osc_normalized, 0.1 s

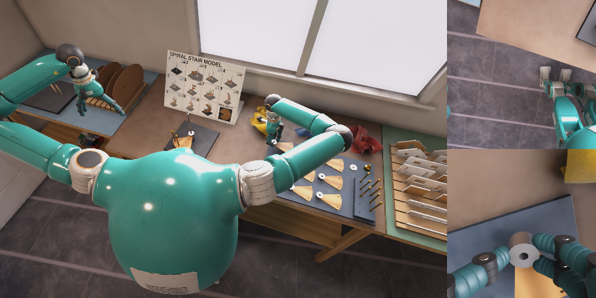R 421 -362 64, -9 -17 -98, 86 -51 1, 18, tips 0 -18 145, 12 17 146, -12 17 146. L 322 331 326, 0 0 -100, 0 -100 0, 126, tips 0 75 145, 12 -74 147, -12 -74 147. Base. Camera -289 -164 992, 57 3 -82, 6 -100 0

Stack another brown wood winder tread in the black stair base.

[0.004, 0.062, 0.144, 0.003, 0.004, -0.065, 0.95, 0.000, 0.000, 0.000, 0.000, 0.000, 0.000, 0.000, 0.000, 0.000, 0.000, 0.000, 0.000, 0.000, 0.000, 0.000, -1.00, 0.000, 0.000, 0.000, 0.000, 0.000, 0.000, 0.000, 0.000, 0.000, 0.000, 0.000, 0.000]
